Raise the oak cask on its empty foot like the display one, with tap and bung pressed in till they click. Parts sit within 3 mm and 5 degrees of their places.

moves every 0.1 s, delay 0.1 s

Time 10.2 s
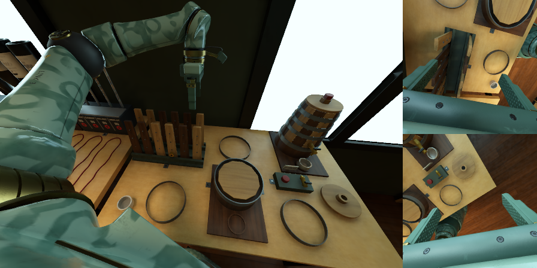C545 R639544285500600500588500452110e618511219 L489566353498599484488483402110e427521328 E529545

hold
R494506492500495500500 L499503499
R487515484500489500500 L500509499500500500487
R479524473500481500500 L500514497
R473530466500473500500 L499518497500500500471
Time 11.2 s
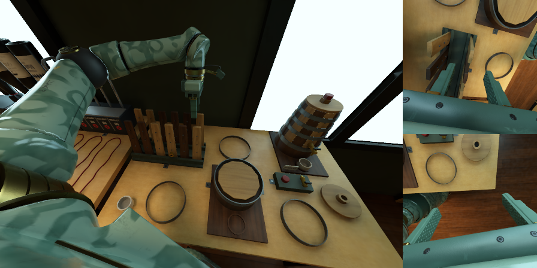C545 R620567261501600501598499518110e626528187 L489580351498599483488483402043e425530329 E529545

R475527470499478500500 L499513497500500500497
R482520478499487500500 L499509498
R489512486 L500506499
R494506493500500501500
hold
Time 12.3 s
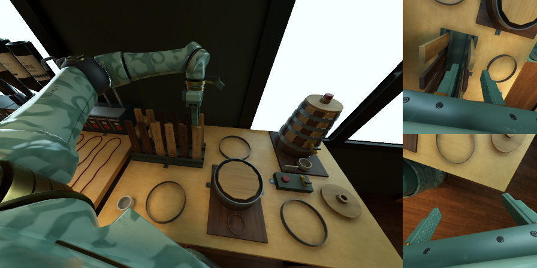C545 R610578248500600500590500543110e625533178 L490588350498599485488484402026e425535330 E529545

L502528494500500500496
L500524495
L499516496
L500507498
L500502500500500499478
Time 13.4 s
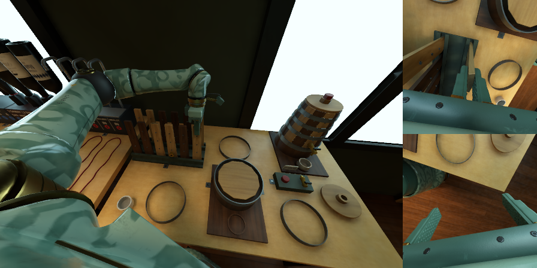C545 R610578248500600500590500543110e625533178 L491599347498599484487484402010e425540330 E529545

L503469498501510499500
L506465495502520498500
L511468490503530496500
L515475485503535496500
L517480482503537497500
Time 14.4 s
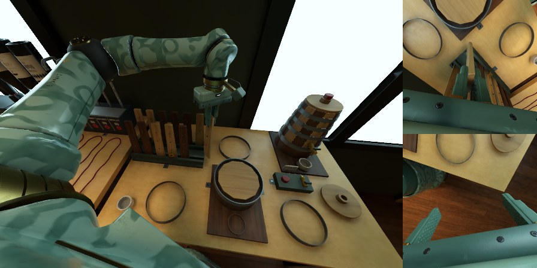C545 R610578248500600500590500543110e625533178 L505575334494600496406493466010e436523330 E529545

L519489478501537500500
L519491477501537500500
L519495477502538501500
L519500478502536501500
L515505480501532502500
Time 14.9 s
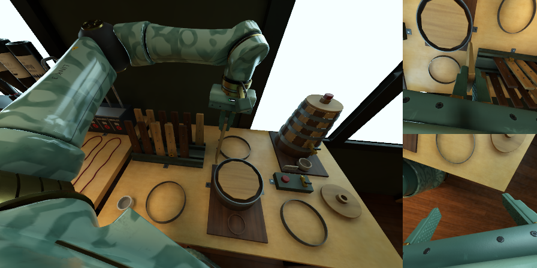C545 R610578248500600500590500543110e625533178 L515572322492600503406491533010e447517329 E529545

L511508485500526502500
L506508490500518501500
L503507494500511501500
L501504497500506500500
hold
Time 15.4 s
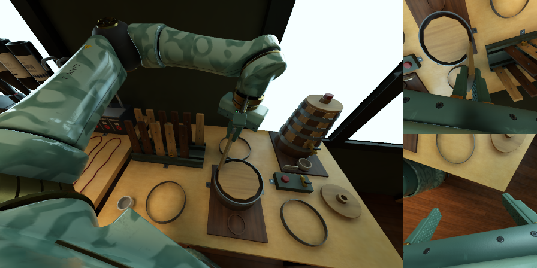C545 R610578248500600500590500543110e625533178 L518576318491599506421489560010e453517328 E529545

hold
hold
L499505501501500501500
L498512502502501501500
L498516502501501501500
L499516501
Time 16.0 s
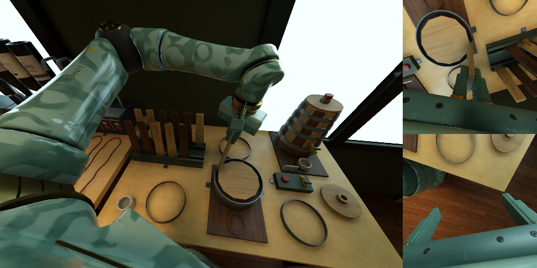C545 R610578248500600500590500543110e625533178 L518581318490599508422487561010e453519329 E529545

L500515500499500499500
L500514500
L500508499
hold
hold
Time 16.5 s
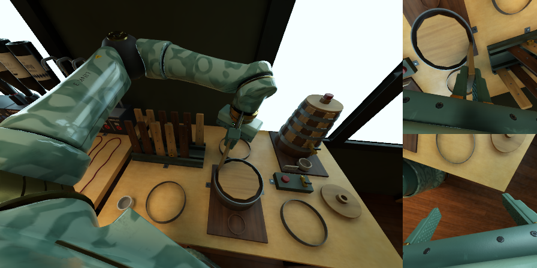C545 R610578248500600500590500543110e625533178 L518586319490599508422488561010e453522329 E529545

L499501499499500499500
hold
L500500500500500500500
hold
hold
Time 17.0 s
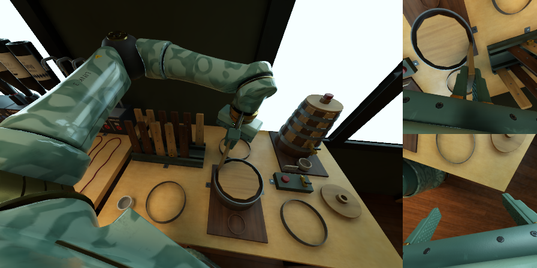C545 R610578248500600500590500543110e625533178 L518586319490599507422488561010e453522329 E529545

hold
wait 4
L500499500500500500514
hold
L500500500500500500509
L500494499500500499500
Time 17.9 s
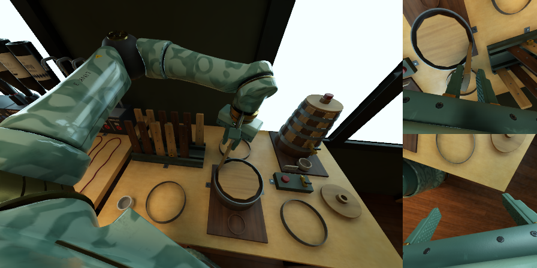C545 R610578248500600500590500543110e625533178 L518586319490599507422488561033e453522329 E529545

L501484498499500499507
L499473500499495499500
L496465505500486498500
L488468513499475498500
L480478521499467497500
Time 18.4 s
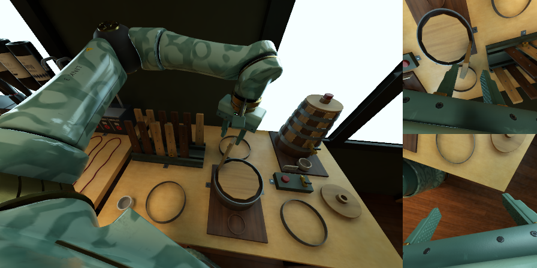C545 R610578248500600500590500543110e625533178 L517574320492600506414490550040e449516328 E529545

L473489526499463498500
L470499526499462498500
L469505525498461499500
L468508524498461500500
L468510524498461500500
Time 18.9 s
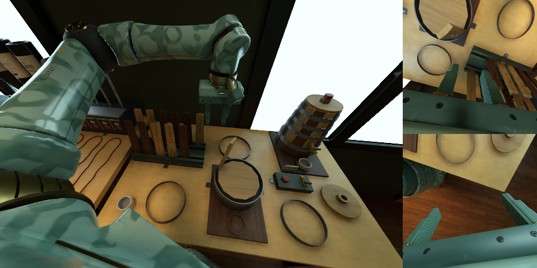C545 R610578248500600500590500543110e625533178 L503571333495600498401494484040e432520329 E529545

L468512523498462501500
L468512523498462502500
L469512523498462502500
L470514522498462502500
L471516521497463503500
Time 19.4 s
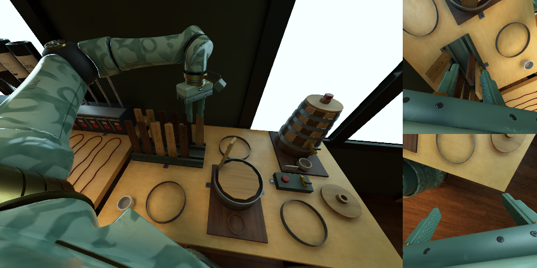C545 R610578248500600500590500543110e625533178 L486578345497600491436491424040e418528327 E529545

L476518517497466503500
L482521512498471503500
L489519506498478503500
L494514502499485502500
L498508500499492501500
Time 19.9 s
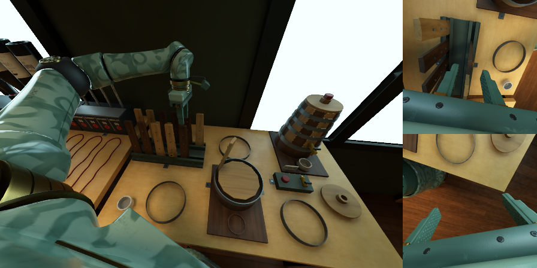C545 R610578248500600500590500543110e625533178 L476588351498599485483485403040e413534326 E529545

L499503499
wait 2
L500500500
hold
L500502499500500500493
L500508497500500501500
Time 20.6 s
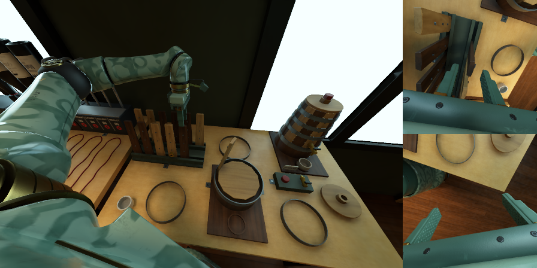C545 R610578248500600500590500543110e625533178 L476589352498599485488485402040e413535326 E529545

L500515495500501501491
L500521495
L500523495500500500497
L499519496500500500500
L499512498
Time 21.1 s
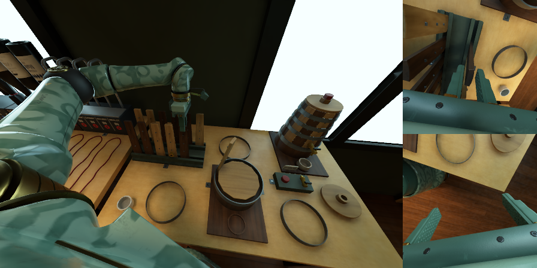C545 R610578248500600500590500543110e625533178 L476599349497599484487484402022e413539326 E529545

L499505499
L500501499500500500478
hold
hold
hold
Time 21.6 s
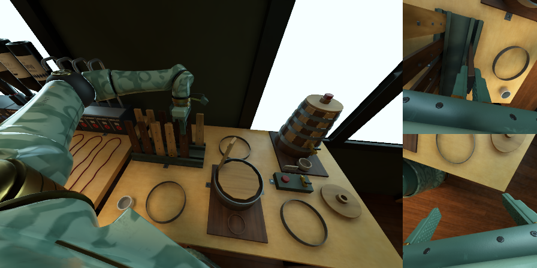C545 R610578248500600500590500543110e625533178 L476601349497599484487484402010e413540326 E529545

L500497500
L500487501
L502475501501504499500
L506466499502514498500
L512463496503526496500
L519467492503535495500
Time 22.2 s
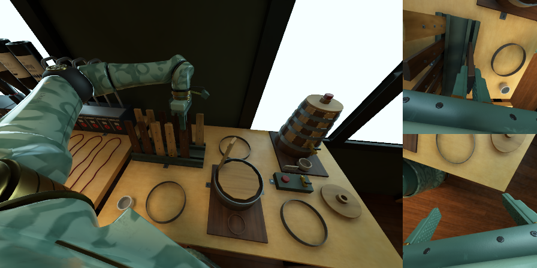C545 R610578248500600500590500543110e625533178 L478590349497599486474486405010e414534326 E529545

L525473490502539495500
L528477489503540496500
L529480489503540496500
L531483489503541496500
L531485489503541497500e526484503
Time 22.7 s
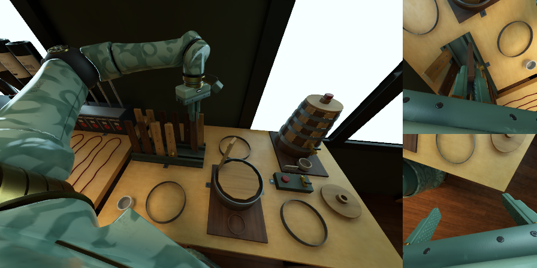C545 R610578248500600500590500543110e625533178 L491577344497600493417493445010e425526329 E529545

L532486489503541498500e529483502
L533487488503541498500e529484501
L533490488502541499500
L533492487502541499500
L533495486503540500500
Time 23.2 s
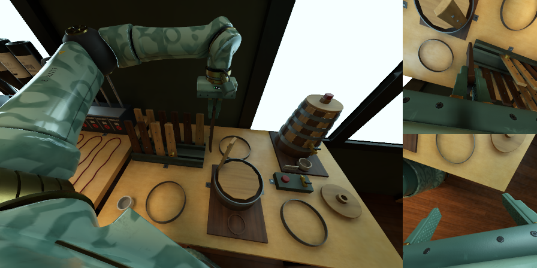C545 R610578248500600500590500543110e625533178 L509571338496600499401496517010e441518329 E529545

L533498485503541500500
L532502483503541501500
L527506482502539501500
L518510481502535501500
L509512482502530501500
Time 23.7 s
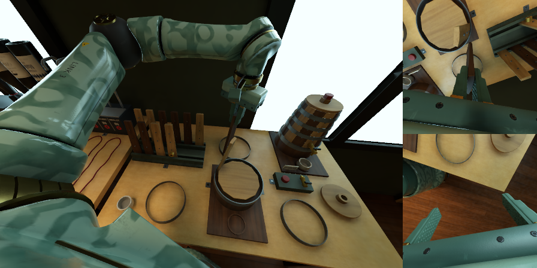C545 R610578248500600500590500543110e625533178 L525573329496600507442492581010e455515327 E529545

L502511487501521501500
L498507493500513501500
L497503497500506501500
hold
hold
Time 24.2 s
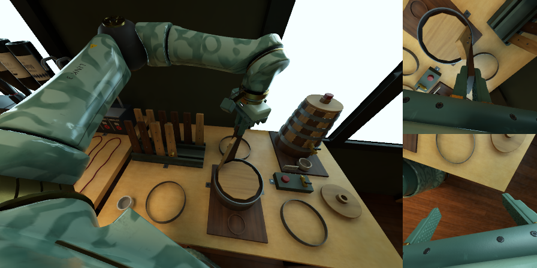C545 R610578248500600500590500543110e625533178 L525576325496600509462491592010e456516327 E529545

hold
hold
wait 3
L497503497501500500500
L495507495502500500500
L496509496
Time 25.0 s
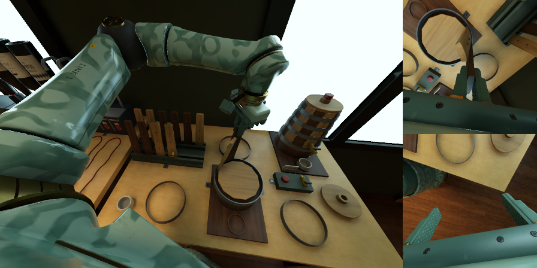C545 R610578248500600500590500543110e625533178 L524578324496599510462489592010e455516328 E529545

L498510497
L500513498
L500515499
L500513498
L499510498
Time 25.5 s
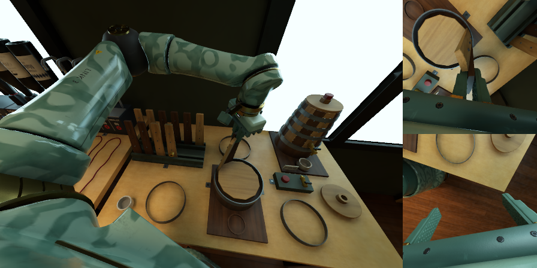C545 R610578248500600500590500543110e625533178 L524585324496599511462488592010e456520328 E529545

L500506499
L500502499
hold
hold
L500500499499500499514
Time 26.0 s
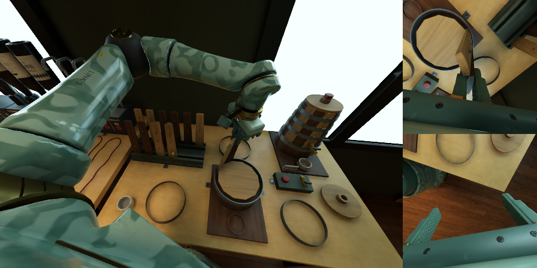C545 R610578248500600500590500543110e625533178 L524586324496599511462488592010e456521329 E529545

hold
hold
hold
L499498500500500500509
L500489499
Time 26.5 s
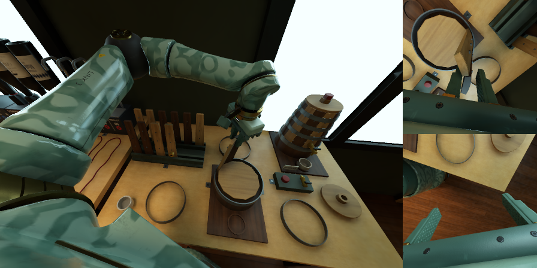C545 R610578248500600500590500543110e625533178 L524586323496599510462489592033e455521329 E529545

L500479498500499500507
L499469500499492499500
L496465504498483498500
L492469513498473497500
L487478520498466497500
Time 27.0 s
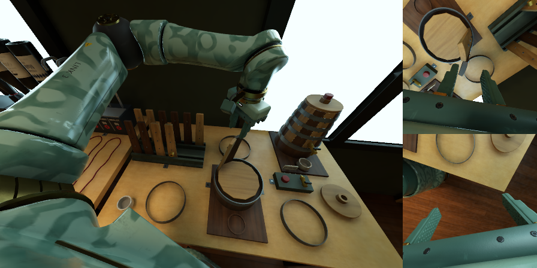C545 R610578248500600500590500543110e625533178 L523572326497600508441492581040e452514328 E529545

L484487525497463498500
L482492528497462498500
L481498529497462499500
L481502529498462499500
L482505529498462500500
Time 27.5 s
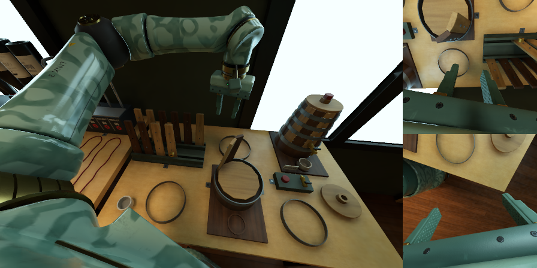C545 R610578248500600500590500543110e625533178 L513569341498600501402498518040e443516329 E529545

L482507529497462500500
L483509528497463501500
L483510527497463501500
L483512527498462502500
L483513527498463502500
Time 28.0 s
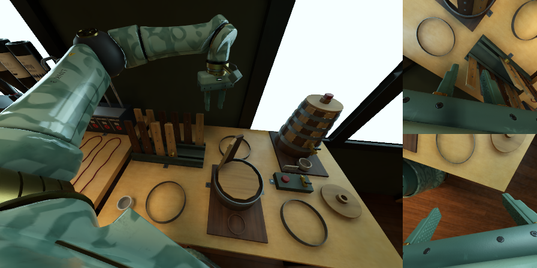C545 R610578248500600500590500543110e625533178 L505573355498600494410496457040e439522330 E529545

L483514527497462503500
L484515526497462503500
L485518525497463504500
L486519522497465505500
L489520517498468504500
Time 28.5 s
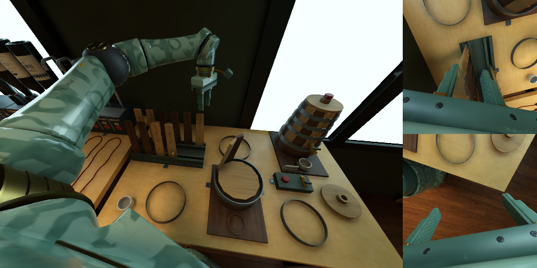C545 R610578248500600500590500543110e625533178 L496582368498599487457488410040e440528331 E529545

L492519512499474504500
L495515507499482503500
L497509503499488502500
L499504500
hold
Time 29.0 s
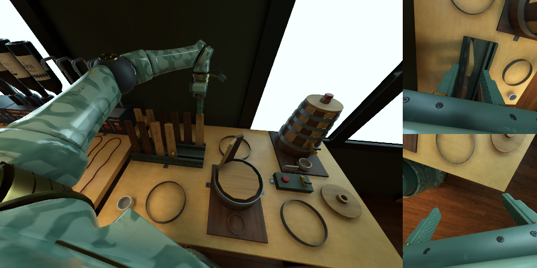C545 R610578248500600500590500543110e625533178 L494589372498599485487485402040e442533332 E529545

hold
L500500500500500500500
hold
hold
L500507497500500500493
L500515496499500500485
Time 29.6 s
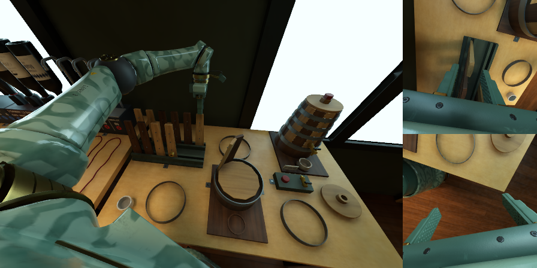C545 R610578248500600500590500543110e625533178 L494589372498599485487485402040e441533332 E529545

L499522495
L499523496500501500497
L499520496
L499513497500500500500
L500506499
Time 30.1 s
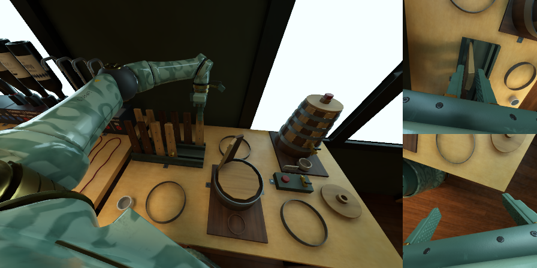C545 R610578248500600500590500543110e625533178 L494600370497599484486484402022e440539332 E529545

L500502500500500500478
hold
hold
L500500500500500500500
L500498500
L500488500
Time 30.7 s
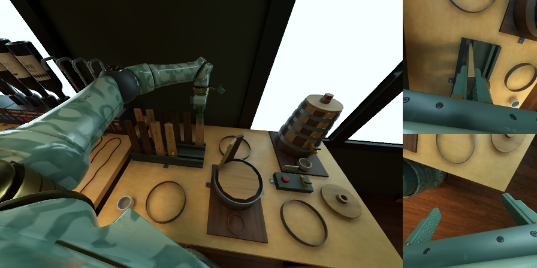C545 R610578248500600500590500543110e625533178 L494601370497599484487483402010e441539332 E529545

L501476500500503499500
L503467497501513498500
L507465492502524496500
L511469487502533495500
L515476483502537494500
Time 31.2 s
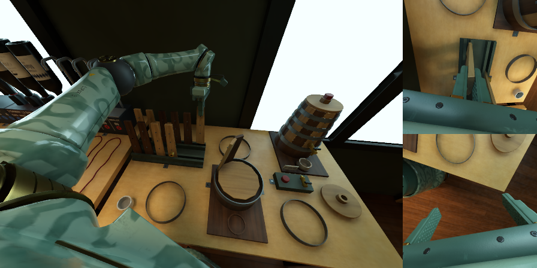C545 R610578248500600500590500543110e625533178 L496587368498599486463486408010e440531331 E529545

L518481480503539494500
L519483480503540495500
L520485480503540496500
L521487480502539496500
L523487480502540496500
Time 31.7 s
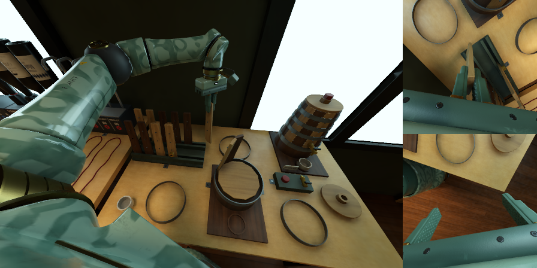C545 R610578248500600500590500543110e625533178 L506578358498600492411495455010e442524331 E529545

L524489481503539497500
L525489482503539497500
L525491482503540497500
L526491483503540498500
L526493483503539499500
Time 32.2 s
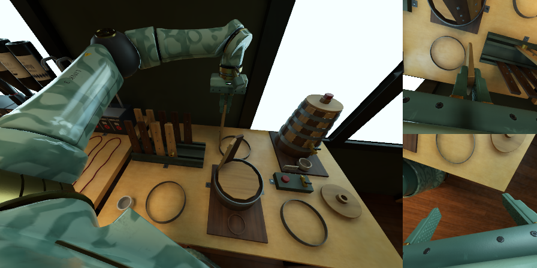C545 R610578248500600500590500543110e625533178 L520573348499600498406500533010e451519329 E529545

L526494482503540499500
L525496481503540499500
L524497480504541500500
L521500478504540500500
L517503475503539501500
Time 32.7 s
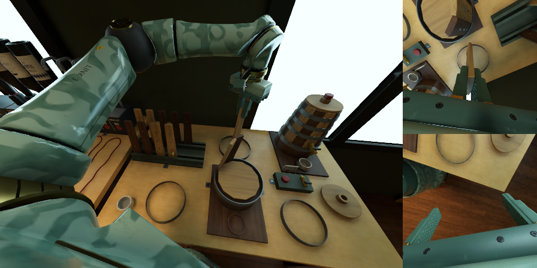C545 R610578248500600500590500543110e625533178 L532571339499600504446496584010e462516326 E529545

L511506474503538501500
L503507476503535502500
L496508481503529502500
L494507488502520501500
L494505494501513501500
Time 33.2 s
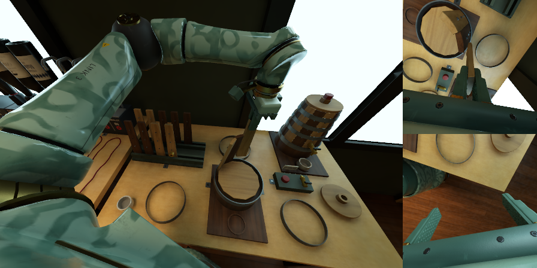C545 R610578248500600500590500543110e625533178 L535575327500600510505490599010e463515326 E529545

L496502498500506500500
hold
hold
hold
L497504498501500501500
